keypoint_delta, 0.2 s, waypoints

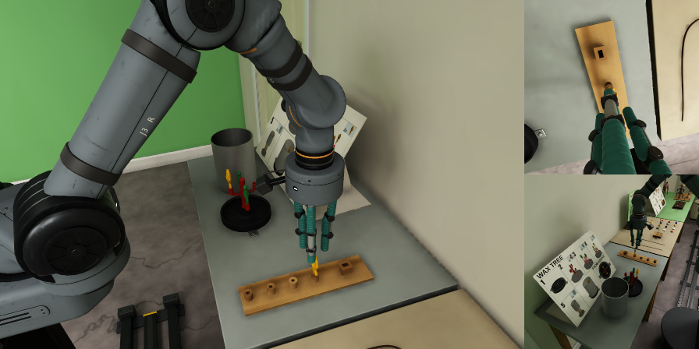R 65 505 508, 0 100 -1, 72 0 -69, 33. Base. Camera 1389, -4 54 84, 100 7 0

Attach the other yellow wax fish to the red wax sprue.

R500522500500500500499500500 B500500500
